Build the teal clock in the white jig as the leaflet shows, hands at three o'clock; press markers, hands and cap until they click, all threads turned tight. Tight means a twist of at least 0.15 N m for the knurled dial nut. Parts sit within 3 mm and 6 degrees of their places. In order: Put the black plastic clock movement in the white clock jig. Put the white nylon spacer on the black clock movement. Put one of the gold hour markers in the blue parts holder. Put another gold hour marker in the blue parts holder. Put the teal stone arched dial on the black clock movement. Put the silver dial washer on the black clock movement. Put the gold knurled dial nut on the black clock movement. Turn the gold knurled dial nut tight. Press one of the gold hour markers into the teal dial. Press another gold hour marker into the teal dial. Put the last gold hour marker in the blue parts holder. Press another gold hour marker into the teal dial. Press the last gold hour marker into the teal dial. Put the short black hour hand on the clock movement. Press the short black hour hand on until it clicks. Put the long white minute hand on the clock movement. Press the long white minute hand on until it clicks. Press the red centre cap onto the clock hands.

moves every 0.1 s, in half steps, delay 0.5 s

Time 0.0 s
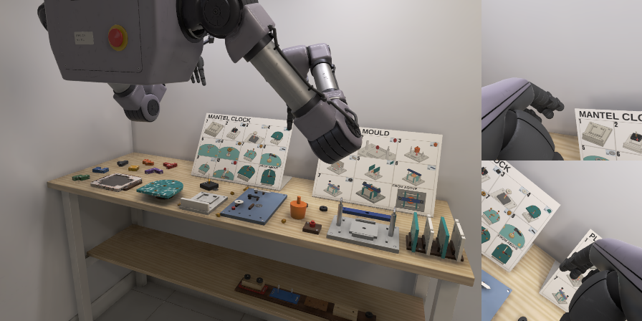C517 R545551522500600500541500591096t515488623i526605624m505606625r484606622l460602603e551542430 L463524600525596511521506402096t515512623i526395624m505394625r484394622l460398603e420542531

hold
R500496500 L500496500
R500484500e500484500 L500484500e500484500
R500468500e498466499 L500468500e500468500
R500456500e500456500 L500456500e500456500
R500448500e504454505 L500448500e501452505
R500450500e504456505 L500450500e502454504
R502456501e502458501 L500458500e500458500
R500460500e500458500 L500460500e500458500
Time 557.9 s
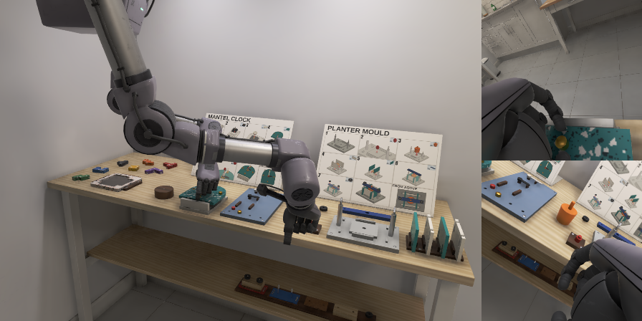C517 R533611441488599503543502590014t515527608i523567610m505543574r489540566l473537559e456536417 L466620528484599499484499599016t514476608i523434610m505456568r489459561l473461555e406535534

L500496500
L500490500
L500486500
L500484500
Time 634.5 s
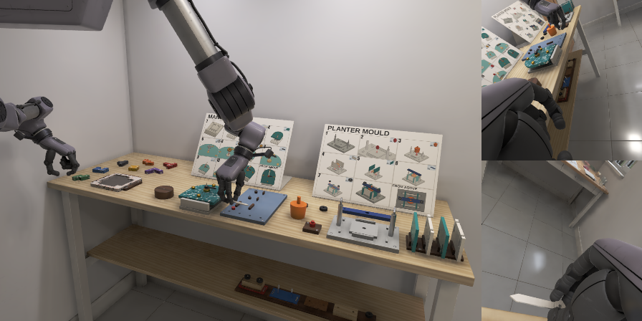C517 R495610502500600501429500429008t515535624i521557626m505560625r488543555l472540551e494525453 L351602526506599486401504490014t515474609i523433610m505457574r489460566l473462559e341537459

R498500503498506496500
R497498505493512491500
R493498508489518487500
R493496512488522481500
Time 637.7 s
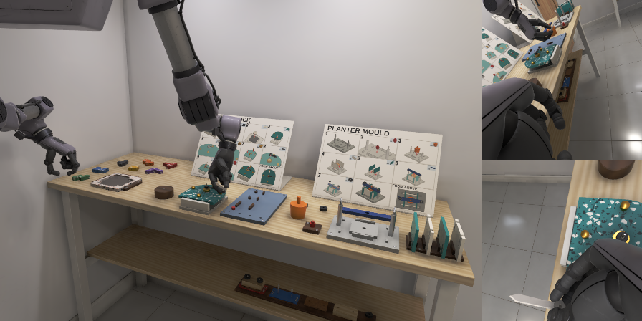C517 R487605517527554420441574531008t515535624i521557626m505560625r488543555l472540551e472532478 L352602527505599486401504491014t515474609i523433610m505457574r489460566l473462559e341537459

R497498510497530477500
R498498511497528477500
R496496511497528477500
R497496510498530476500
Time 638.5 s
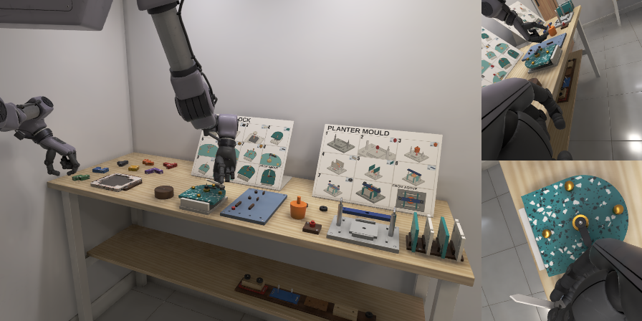C517 R485603522504544410487589543008t515535624i521557626m505560625r488543555l472540551e469531483 L352602527506599486401504491014t515474609i523433610m505457574r489460566l473462559e341537459

hold
hold
R497498505501512491500
R497496510500526481500
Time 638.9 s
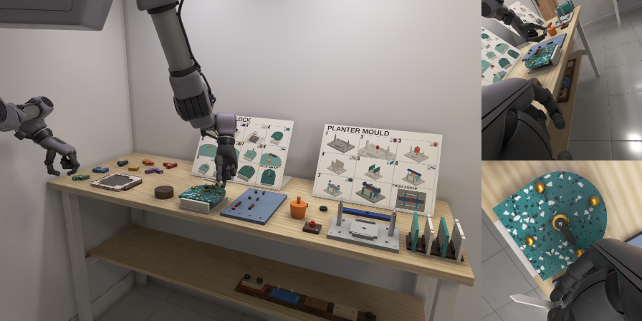C517 R484602524494543410508590543008t515535624i521557626m505560625r488543555l472540551e468531484 L352602527506599486401504491014t515474609i523433610m505457574r489460566l473462559e341537459

R496496511500530477500
R497496510500530477500
R495496509502530478500
R497494510503530476500
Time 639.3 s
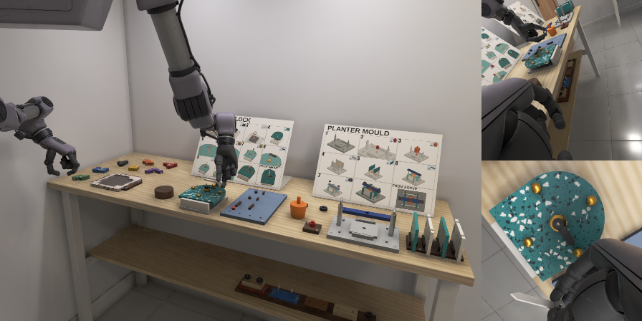C517 R484602524492543410511590542008t515536624i521557626m505560625r488543555l472540551e468531484 L352602527506599486401504491014t515474609i523433610m505457574r489460566l473462559e341537459

R495494509502528478500
R495494509502528478500
R495496509503530476500
R497496510503530476500
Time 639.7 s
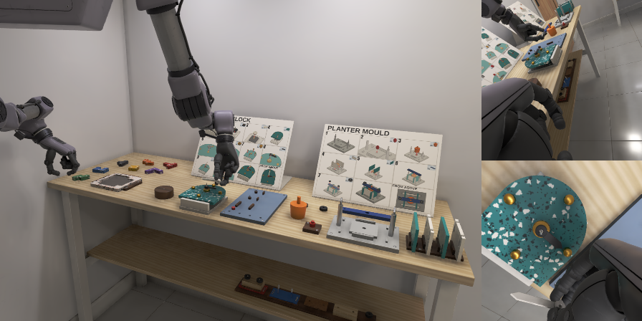C517 R482602526479546414536585537008t515536624i521557626m505560625r488543555l472540551e467531484 L352602527506599486401504491014t515474609i523433610m505457574r489460566l473462559e341537459

R497494510504528477500
R497492510504528477500
R494494506504528477500
R493494508504528477500
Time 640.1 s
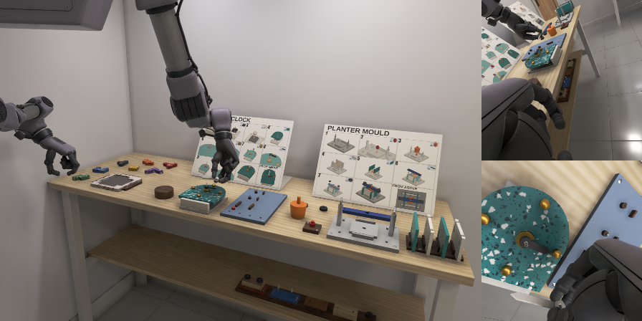C517 R481601528470553421558577529008t515536624i521557626m505560625r488543555l472540551e466532484 L352602527506599486401504491014t515474609i523433610m505457574r489460566l473462559e341537459

R493496508504530477500
R495494509507530476500
R496494507507528476500
R494496506507528476500
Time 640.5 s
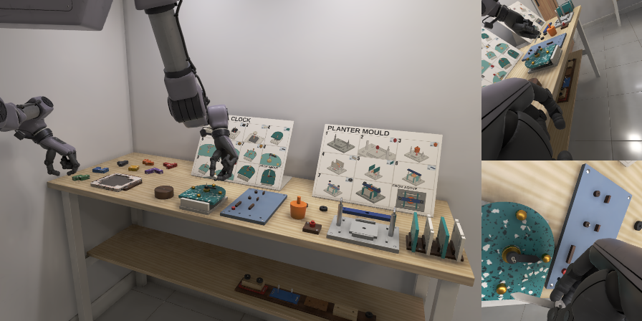C517 R480599531463561430575564517008t515536624i521557626m505560625r488543555l472540551e464532483 L352602527506599486401504491014t515474609i523433610m505457574r489460566l473462559e341537459

R493498508506528478500
R492498509507528476500
R492500509509528477500
R493502508509528477500
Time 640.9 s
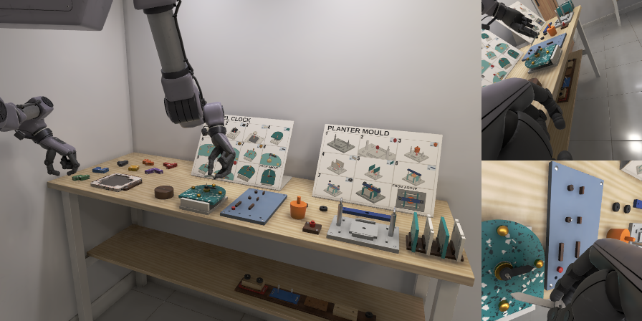C517 R479599533460571442587549501008t515536624i521557626m505560625r488543555l472540551e462533482 L352602527506599486401504491014t515474609i523433610m505457574r489460566l473462559e341537459

R494504506509526477500
R492504509512528477500
R490504508512528477500
R491504507512528477500
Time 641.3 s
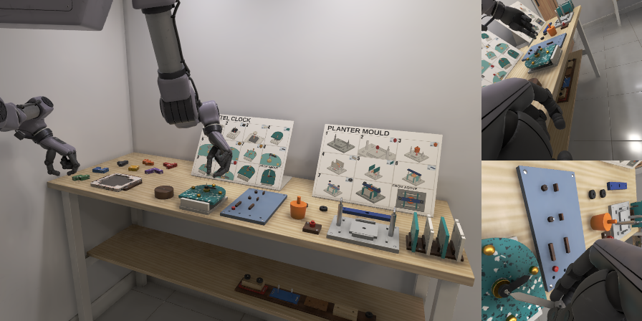C517 R477599535462581455593534484008t515536624i521557626m505560625r488543555l472540551e459534482 L352602527506599486401504491014t515474609i523433610m505457574r489460566l473462559e341537459

R491504507512526477500
R491506507512526477500t500508498i500493498m500496499
R490506508513526478500
R490504508513526478500
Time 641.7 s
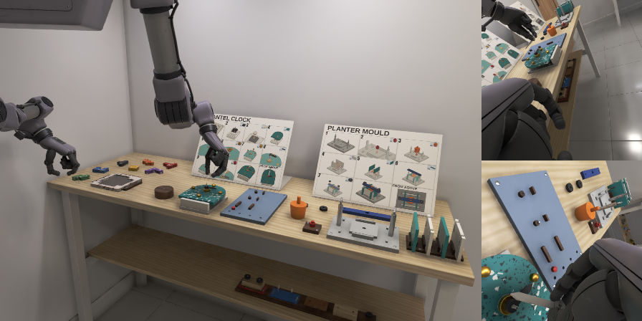C517 R476600537469590469592520467008t515536624i521557626m505560625r488543555l472540551e455534481 L352602527506599486401504491014t515474609i523433610m505457574r489460566l473462559e341537459

R491504507514526476500
R491506507515526479500
R491508507514524480500t502510497i500495498
R493512508512520484500
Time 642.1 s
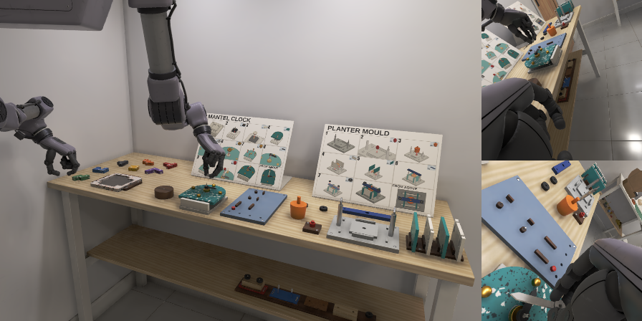C517 R474601540480596483586509450008t514535624i521556626m505559625r488543555l472540551e451534481 L352602527505599486401504491014t515474609i523433610m505457574r489460566l473462559e341537459

R493518503507514488500
R497522501504508493500
R497516501
hold
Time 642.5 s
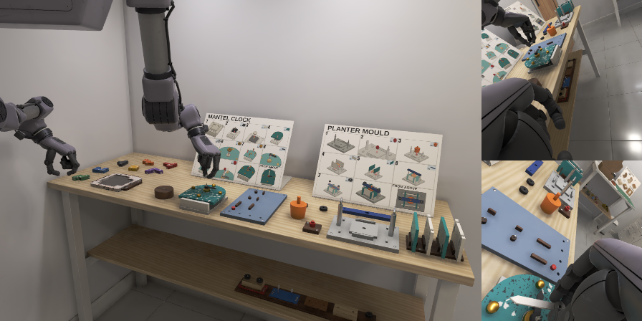C517 R473602542494600496576502435008t514535625i521556626m505559625r488543555l472540551e446534482 L352602527506599486401504491014t515474609i523433610m505457574r489460566l473462559e341537459

hold
hold
R500506500499500497500
R499512502498500496500
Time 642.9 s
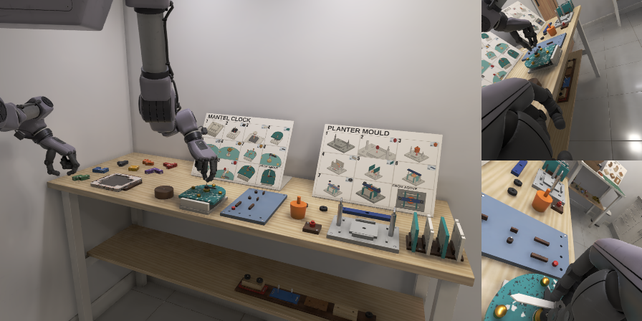C517 R472606542500600500571500430008t514535624i521556626m505559625r488543555l472540551e445534483 L352602527506599486401504491014t515474609i523433610m505457574r489460566l473462559e341537459

R496512502498500496500
R499510502
R500508500
R500508500
R500506500
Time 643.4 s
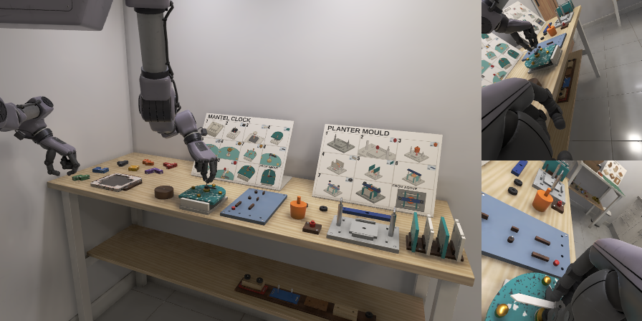C517 R472608542501600499571499430008t514535624i521556626m505559625r488543555l472540551e444533485 L352602527506599486401504491014t515474609i523433610m505457574r489460566l473462559e341537459

hold
hold
hold
R502504501500498500500t501507498r500500501
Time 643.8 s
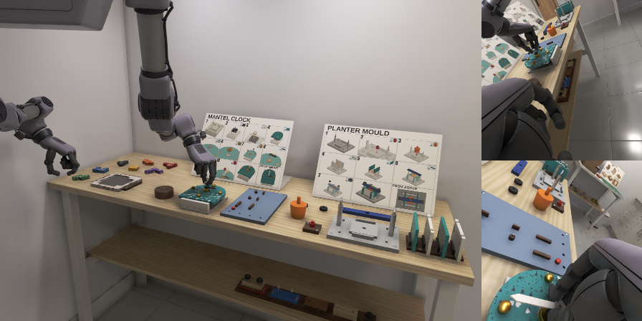C517 R472610543502600498571498430008t514535624i521556626m505559625r488543555l472540551e444533486 L352602527506599486401504491014t515474609i523433610m505457574r489460566l473462559e341537459

R502506501t501506499i500496499m500498499l500500501
R500504500t501505499r500499503l500499502
Rt501504499i500497499r500499503l500499503
Rr500499503l500499503
